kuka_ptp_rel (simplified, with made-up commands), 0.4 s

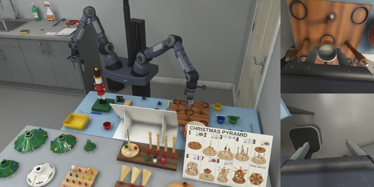R joints 10 1 -23 127 -24 43 -17, 271 -378 892, 0 0 -100, 0 -100 0, 110. L joints 78 36 26 68 -28 64 -126, 285 690 855, 0 -1 -100, 97 24 0, 55. Torso joints 476. Base. Camera 1588 1106 1902, -69 -44 -58, -50 86 -6

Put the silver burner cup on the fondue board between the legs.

R: PTP_REL {A1 -0.06, A2 -0.07, A3 0.05, A4 0.11, A5 -0.08, A6 -0.01, A7 0.17}
L: PTP_REL {A1 0.01, A2 0.76, A3 -0.48, A4 0.12, A5 -0.24, A6 -1.13, A7 0.81}
L: GRIP(45.4)
